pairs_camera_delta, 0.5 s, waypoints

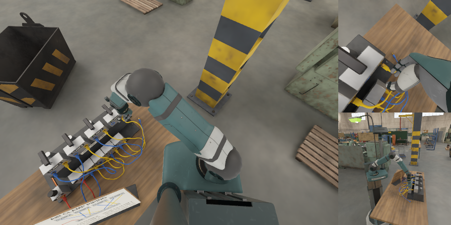R -308 48 833, -51 68 53, 54 -23 81, 28, tips 15 25 124, 22 68 125, 5 68 125. Base. Head 3 63. Camera 1812, 0 -45 -89

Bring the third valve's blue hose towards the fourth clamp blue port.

position x=-3 y=+0 z=+52 rotation rx=-0.1 ry=+1.2 rz=+2.3 grip=+1 thumb thumb_x=+1 thumb_y=+0 thumb_z=+0 index index_x=+0 index_y=+0 index_z=+0 middle middle_x=+0 middle_y=+0 middle_z=+0 | base forward=+0 left=+0 turn_left=+0.0
